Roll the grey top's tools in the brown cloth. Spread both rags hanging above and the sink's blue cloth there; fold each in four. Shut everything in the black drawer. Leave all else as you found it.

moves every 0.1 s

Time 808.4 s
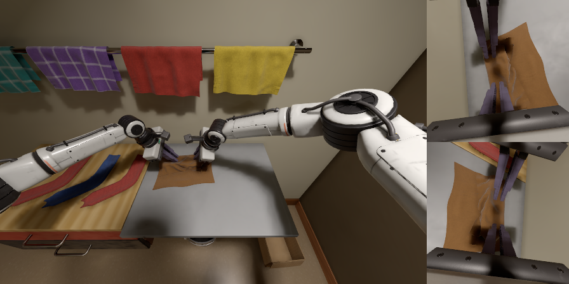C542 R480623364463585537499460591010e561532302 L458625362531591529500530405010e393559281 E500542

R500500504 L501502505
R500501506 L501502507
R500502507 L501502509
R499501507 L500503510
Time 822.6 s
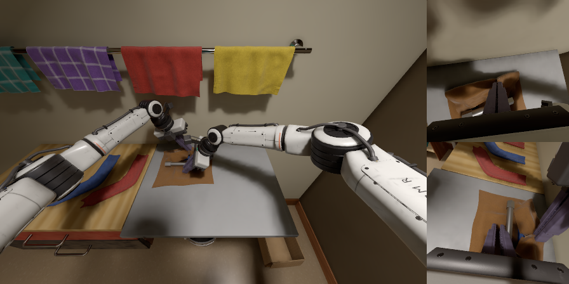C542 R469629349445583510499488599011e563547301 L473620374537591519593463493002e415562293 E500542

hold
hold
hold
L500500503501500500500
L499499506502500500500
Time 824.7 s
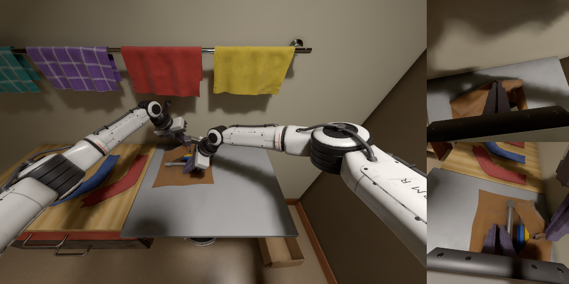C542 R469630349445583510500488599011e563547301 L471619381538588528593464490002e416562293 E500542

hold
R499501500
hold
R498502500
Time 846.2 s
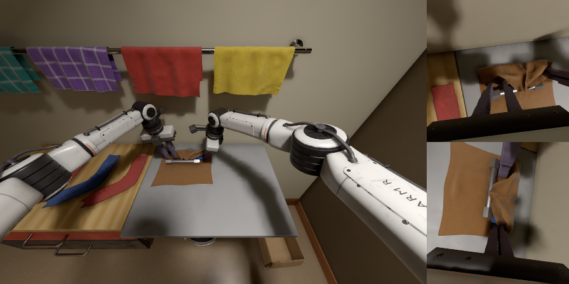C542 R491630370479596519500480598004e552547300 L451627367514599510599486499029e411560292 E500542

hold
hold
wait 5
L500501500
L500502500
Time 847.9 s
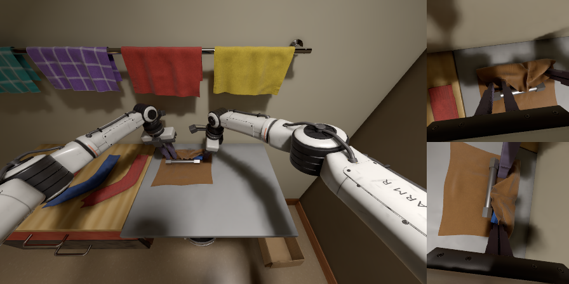C542 R491630370479596519500480598002e552547300 L451629367514599510599486499022e411561292 E500542

L500502500
L501503500
L501502500500500500494
L500502500
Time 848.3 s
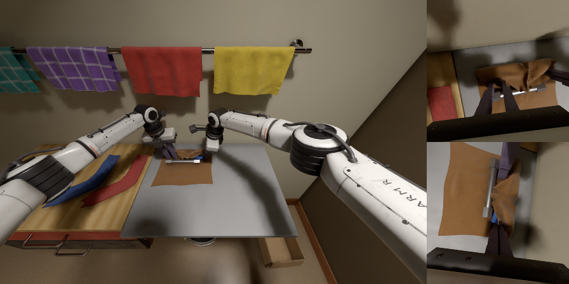C542 R491630370479596519500480598002e552547300 L451630367514599510599486499023e412561292 E500542

L500503500
L500503500500500500504
L501502501
L501502501
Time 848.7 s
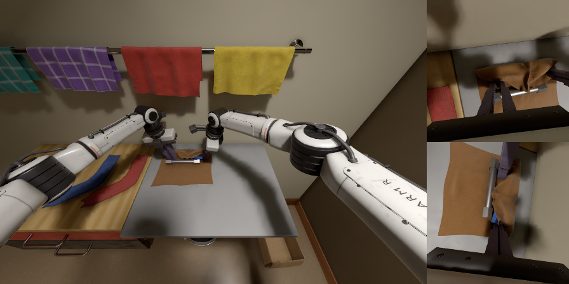C542 R491630370479596519500480598002e552547300 L451631367514599510599486499017e412562292 E500542

L501503500501500500493
L500503500
L500504500
hold
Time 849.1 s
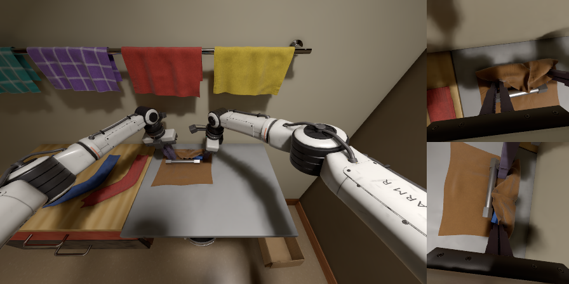C542 R491630370479596519500480598002e552547300 L451631368514598511599486499010e412562292 E500542

L500503500499500500500
hold
L500503499500500500497
L500503499
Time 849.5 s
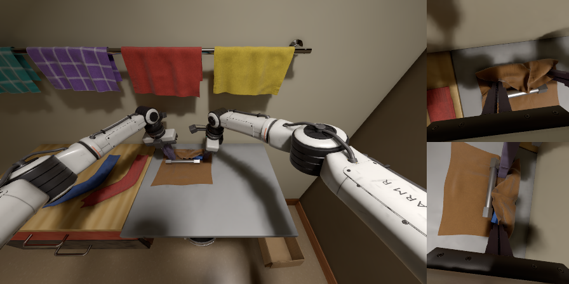C542 R491630370479596519500480598002e552547300 L451631368514598511599486499005e412562292 E500542

L500503500500500500503
hold
L500503499500500500495
hold
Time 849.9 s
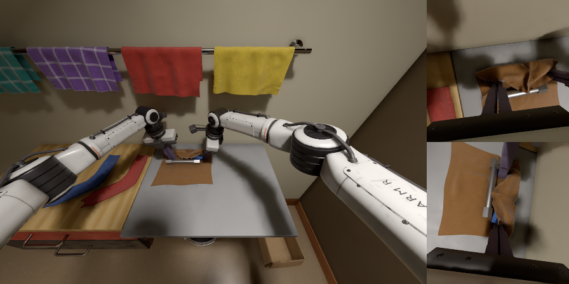C542 R491630370479596519500480598002e552547300 L451631368513598511599487499005e412562292 E500542

hold
hold
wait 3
L500504500
hold
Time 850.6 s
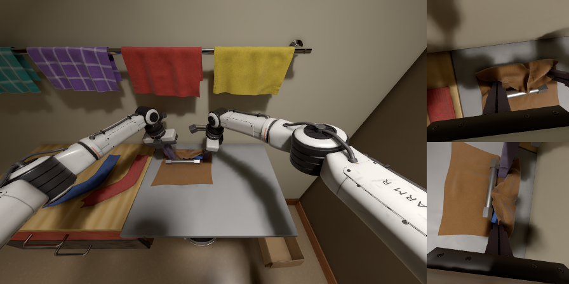C542 R491630370479596519500480598002e552547300 L452631368514598511599486499002e412562292 E500542

L500503499
hold
hold
hold
R500498501 L500501500
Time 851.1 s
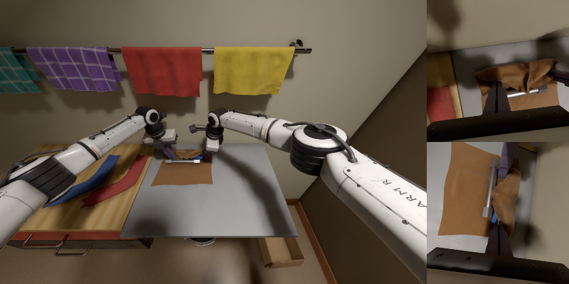C542 R491630370479596519500480598002e552547300 L452631368514598511599486499002e412562292 E500542

R501496501 L500498500
R501493501501499500500 L500494501
R502491501502499501500 L499490501501500500500
R502489501502499501500 L500488501
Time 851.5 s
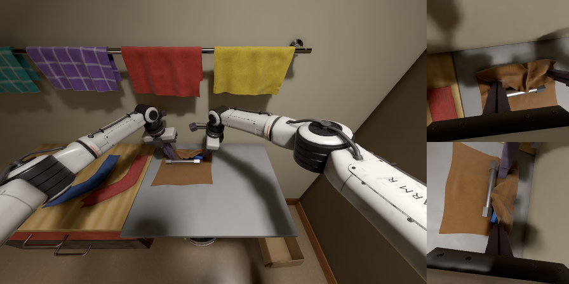C542 R492627370478595521499479598002e554546301 L452629368514598511599486499002e412561292 E500542

R502489501502499502500 L500487502501500500500
R502488501 L499487502501500500500
R504488501502500502500e512490502 L498487501502500500500
R505489501502499502500e514488501 L498489502502500499500
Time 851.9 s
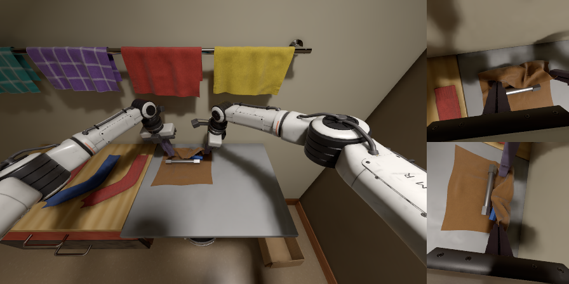C542 R493622371476594523499476597002e560542301 L451624368513598514599487499002e410560291 E500542

R507490501502499502500e517493500 L498490502502500499500
R508491500502499502500e518496500 L498490502502500500500
R507489500503499503500e520494499 L497489502503500500500
R506489500503499503500e517493499 L497490502
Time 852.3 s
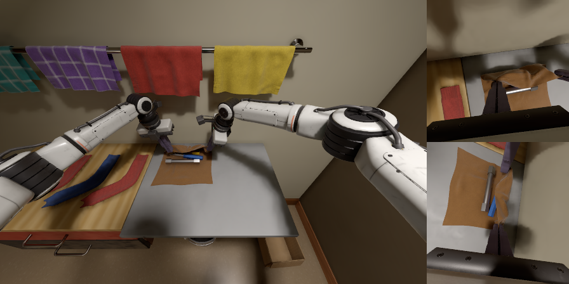C542 R496617371472592527498472596002e568539301 L450618370514597517599486498002e407558291 E500542

R505492500502500502500 L498493501502500500500
R505494500501500502500 L498494501
R504495500 L498495501501500500500
R502497500
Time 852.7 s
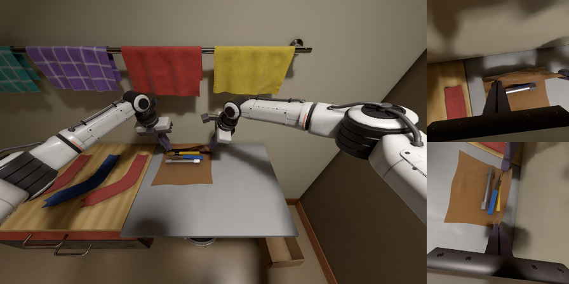C542 R498614371469591528499470595002e572537301 L450615370515597519599486498002e406557290 E500542

hold
R502500501501500500500
L499500500
R501500500
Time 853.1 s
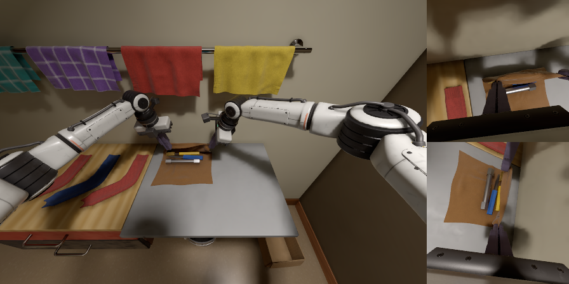C542 R498613371469591529499469595002e573537301 L450615370515597520599485498002e406557290 E500542

hold
hold
R501501498 L498501498501500501500
R501501496501500500500 L498501497503500501500
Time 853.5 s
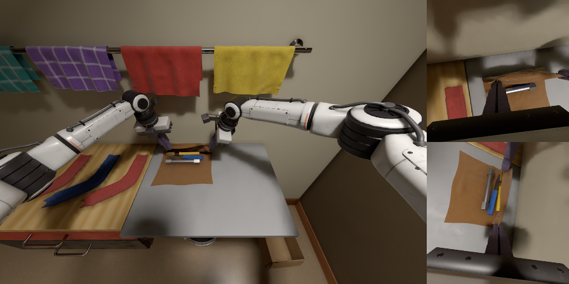C542 R498613370469590529499469595002e573537301 L449615370514597521599486498002e405557290 E500542

R501501494503500500500 L499501495504500501500
R501501492503500499500 L499501494504499501500
R501502490503500499500 L498502493504499500500
R500502489504500500500 L498502492504500500500
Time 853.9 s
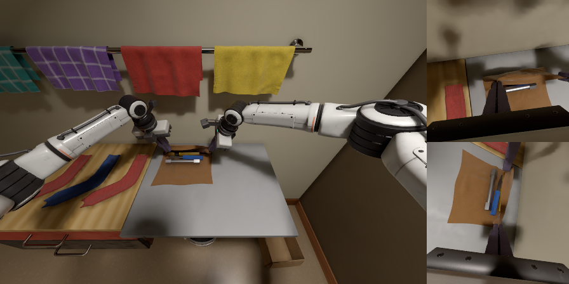C542 R498614366469589533499465593002e576535300 L449615367514595527599486497002e400559286 E500542

R500502488504500500500 L499501492505500501500
R501502488504500500500 L499501492505500501500
R501503488503500500500 L499502492505500501500
R500504489503500500500e504494499 L499503492505499500500
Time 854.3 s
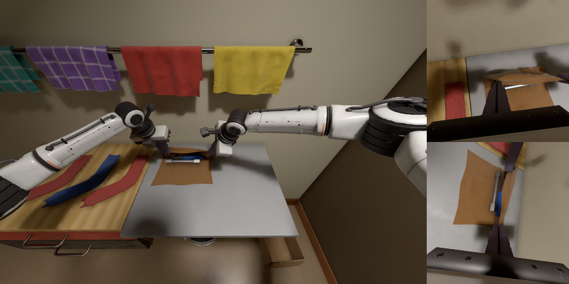C542 R498615361469587538499459591002e580534299 L449615364513593535599487496002e395561282 E500542

R500505490504500500500 L499503492505499500500
R500506490505500500500 L499504492504500500500
R500507490505500500500 L499504493504500501500
R500507491504500500500 L499505493504500501500
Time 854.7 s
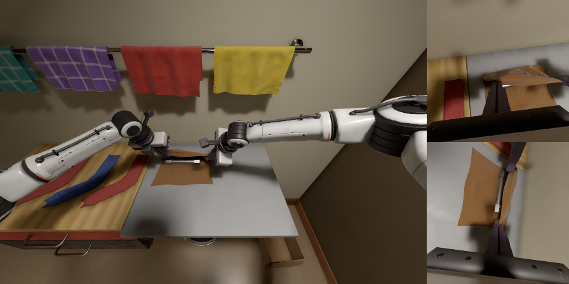C542 R498618357469584545499453588002e582533299 L449617360513590541599488496002e391563277 E500542

R500508493504500500500 L499505494504500500500
R500509494503500500500 L499506496503500500500
R500510496502500500500 L500507498502500500500
R500511499502500500500 L500508499502500500500
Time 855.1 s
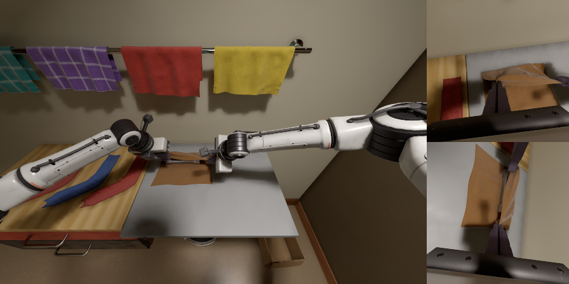C542 R498622355469582548499449586002e583536299 L449620359513588545599488495002e389564274 E500542

R499511499502500500500 L499509499502500500500
R499510500 L499507500
R500508500501500500500 L500505500501500500500
R501505500 L500504500
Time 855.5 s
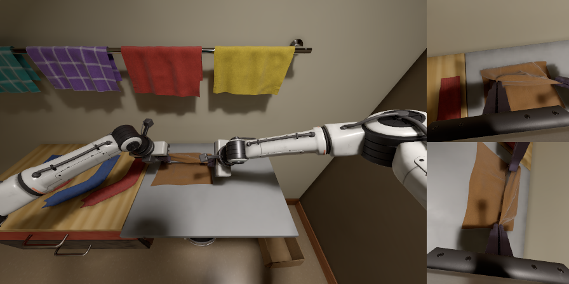C542 R497626355469581549499448585002e583539299 L449623359513588546599488495002e388566273 E500542

R501503500
R500501500
hold
L500500501
hold
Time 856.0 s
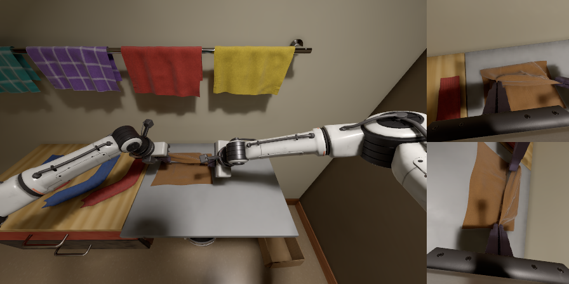C542 R497627355469581550499448585002e583540299 L449623359513587547599488495002e388566273 E500542

L500501499501500500500
L500501497
L500501495501500501500e496497498
L500501494501500501500
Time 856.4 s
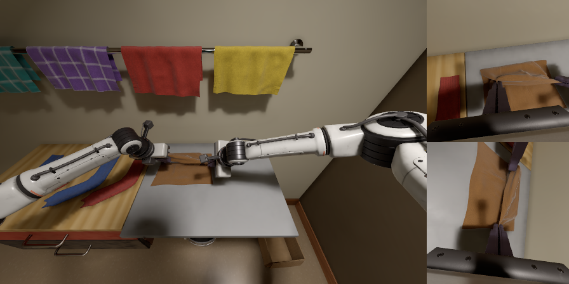C542 R497627355469581550499448585002e583540299 L449623358513587548599488494002e387566272 E500542

L501501494501500500500
L501502493501500500500
R500500500501500500500 L500503494502500500500
Re497497501 L500505495
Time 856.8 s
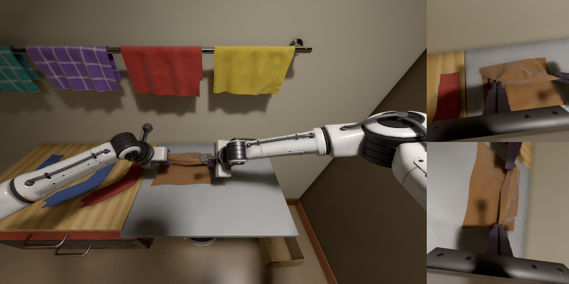C542 R497626355469581550499447585002e583540299 L449624355513586550599489494002e386566270 E500542

L501505496501500500500
L501505497501500500500
L500505498
L500504499501501500500
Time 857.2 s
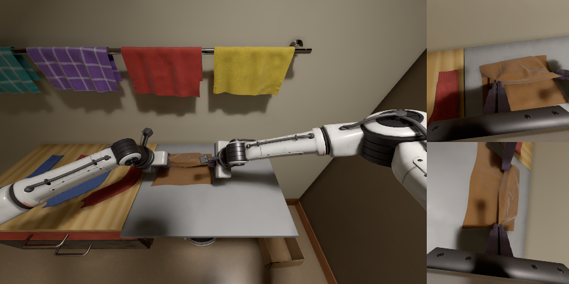C542 R497627355469581550499447585002e582539299 L450626354513585551599489494002e385567269 E500542

L500502499
hold
hold
R501499499500500500510 L499500500500499500510
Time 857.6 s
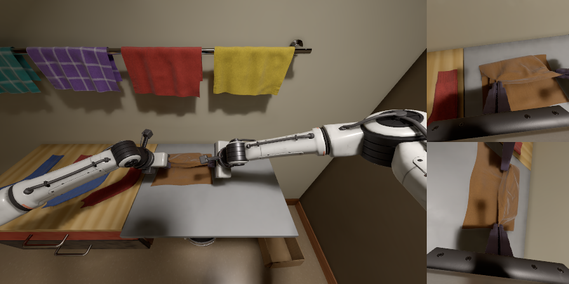C542 R497627355469581550499447585002e582539299 L450627353513585552599489493002e385567268 E500542

R501498498500500500518 L498499500500499500522
R501497497 L498499499499500499500
R501498497
R501499499 L499499500
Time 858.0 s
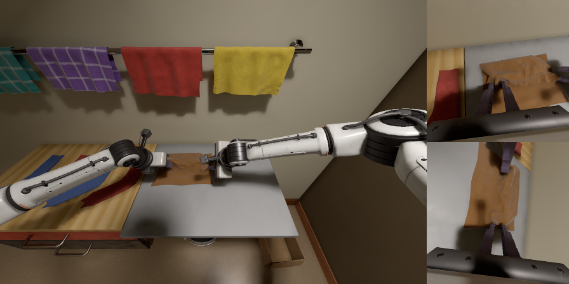C542 R498626354469581550499447585020e583539298 L449627353513585551599488494024e385567268 E500542

hold
hold
hold
R502497498499503500500 L500497498500500501500
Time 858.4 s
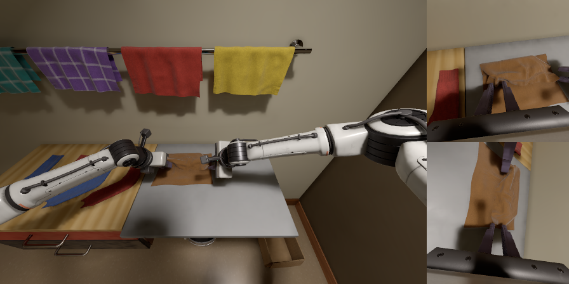C542 R498626354469581550500447585020e583539298 L449627353513585551599488494024e384567268 E500542

R504493495498505501504 L499494495501500501505
R506489493498508503500 L498491492501499501500
R507488492497510504506 L498490491501499502506
R506490493497512505500 L498490492501499502500
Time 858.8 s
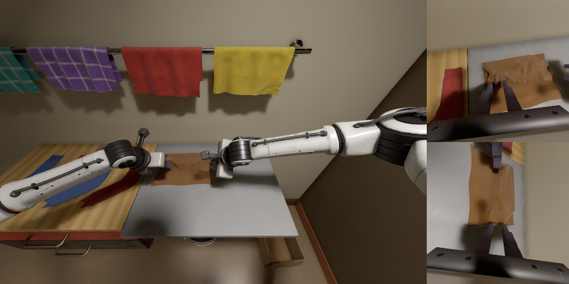C542 R501621351472581551514451586026e586537298 L448623350511584553599491495030e383566267 E500542

R503494493497514506500 L497493492501499502500
R500497493497515506500 L497497493
R498499494497515506503 L497499494500499501500
R497499494497515506500 L497499495501499501500
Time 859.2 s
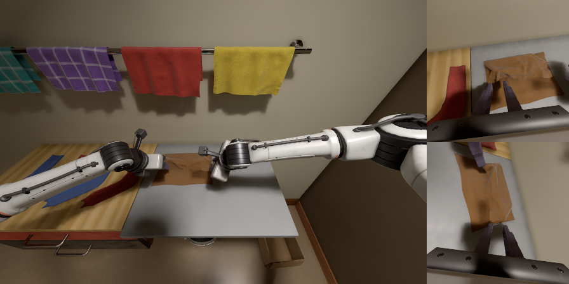C542 R501620348476581553538457582029e587540297 L447621347508584554600493496030e381565265 E500542

R498499494497515506500 L497499495501500501503
R498499494497515506500 L497500494500500501500
R497500494498515507500e495507501 L498500494500499501500
R497500494498515507500e495506501 L497500495501499501500
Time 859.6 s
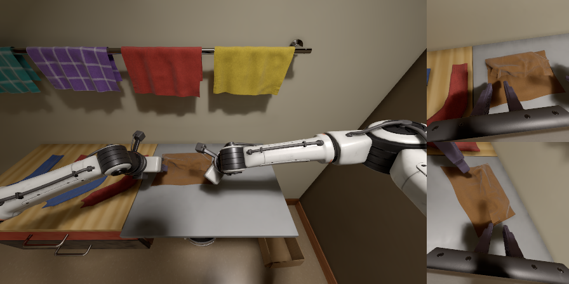C542 R500619345480581555560465572029e585544298 L446621344507584555600494497033e380565263 E500542

R498499494497515506504e495507501 L497499495
R498499494497515506500e494507501 L497499494500499501500
R498500494497515506505e493507501 L497500495500499502500
R498500494497515506500e493507501 L498500495
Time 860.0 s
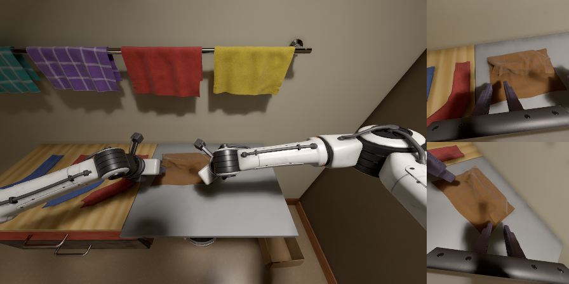C542 R499619342486582555578475557034e582547298 L444620342504583555600496498033e379564262 E500542

R498500494498515506500e493507501 L497499494501500501500
R497500494498515507500 L497500494501499501500
R497502494498515507500 L497501495
R496504495499515506500 L498503496500499501500
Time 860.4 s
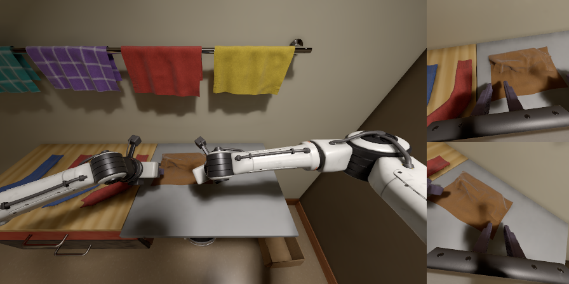C542 R498619340490582556591486538034e579550298 L443620339503583556600497499033e378564261 E500542

R494507495499515506500 L498505496
R493508495500516506500 L499507495501500501500
R494508496500515506500 L499507495501499502500
R494507496500514505500 L499506495
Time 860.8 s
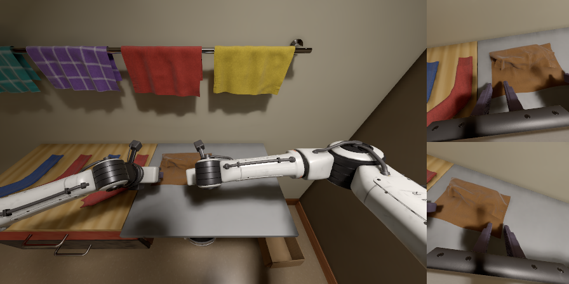C542 R495622338496582557599494515034e573557298 L442623337500582557600499500033e378565260 E500542

R495507496500513504500e486509499 L499505496
R496506497500510504500e491506499 L498504497
R497503498500507503500e494504499 L499503498501500501500
R498502499
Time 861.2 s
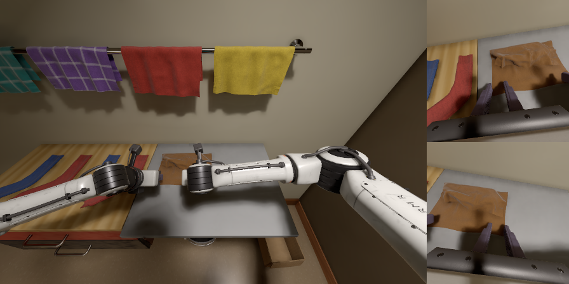C542 R493625337500582557600500501034e568560297 L442625336499582557600500500033e378566258 E500542

R499501499
R500500499500500500500
R500500500
hold
R500502500 L500502500
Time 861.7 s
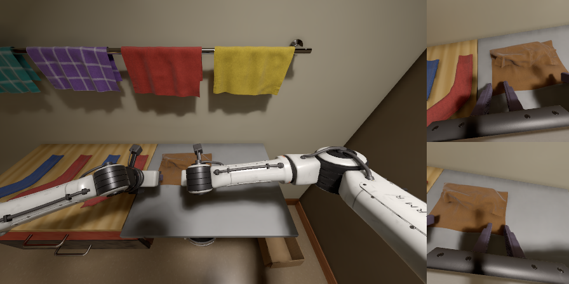C542 R493625336500582557600499501034e568560297 L442625336499582558600500501033e378566258 E500542

R499504500 L501504500
R499506500 L502506499
R499507500 L502507498
R499507500500500501500 L501508498
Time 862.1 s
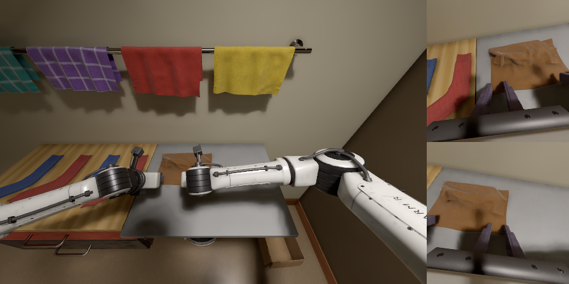C542 R493627336500582557600500501034e567562297 L443627336499582558600500500033e378567258 E500542

R499507500 L501507499
R500506500 L501505499500499499500
R499505500 L501504499
hold
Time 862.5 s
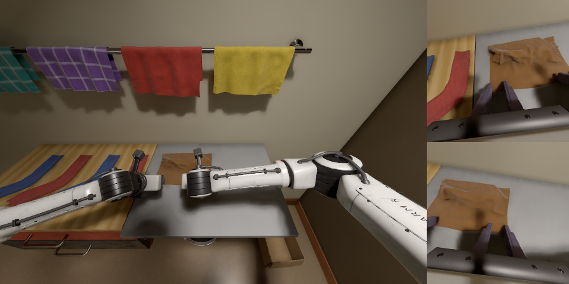C542 R492630336499582557600500501034e567563296 L443630335500582557600500501033e379568258 E500542

L501501500
hold
hold
hold
R500501500 L500501501
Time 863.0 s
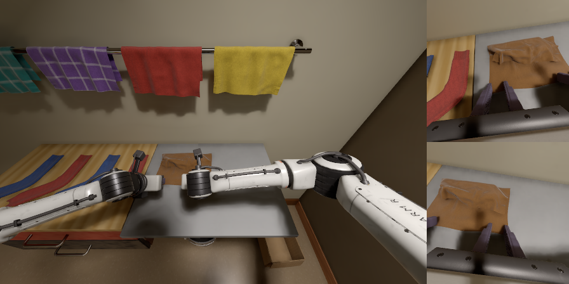C542 R492630336499582557600500501034e567563296 L443630335500582557600499501033e379568258 E500542

R500502501 L500502501
R500503502 L500503502
R500504502500500500493 L500504502499500500494
R500504502 L500505502
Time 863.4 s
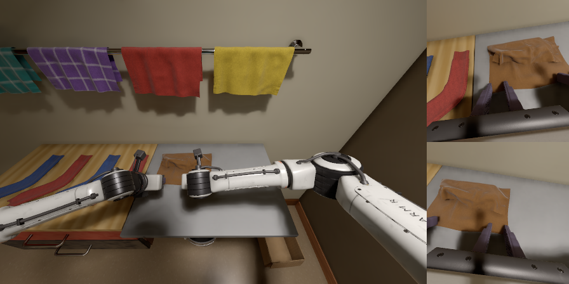C542 R492631337499582558600500501034e567564297 L443631336500582557600500501033e379569259 E500542

L500504501
R500504501500501500504
hold
R501505500499500500500
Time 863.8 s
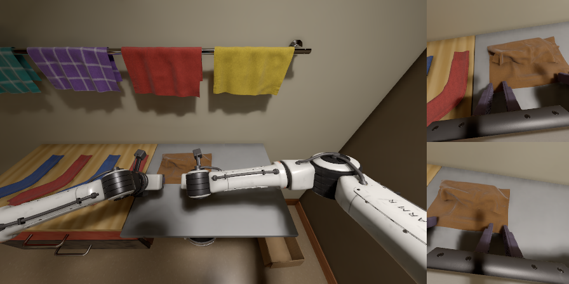C542 R492630338499581558600501500028e566564297 L443631337499582557600500501027e379569259 E500542

R501505500499500500494 L500505500500500500494
R500505500
R500505500499500500490 L501505499499500500494
R499505500
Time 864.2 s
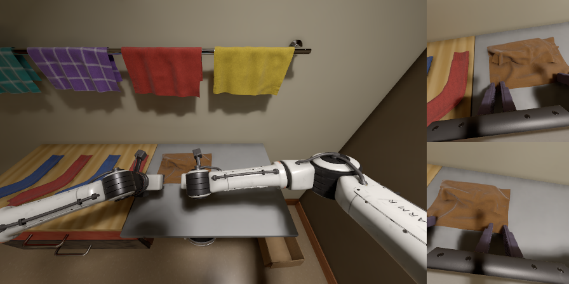C542 R491630338499582558600501501022e566564297 L444631337499581558600500501016e380569259 E500542

R499505500499500500490 L501505500499500500494
R499505500499500499491 L501505500
L501505499499500500497
R499505500 L501505499
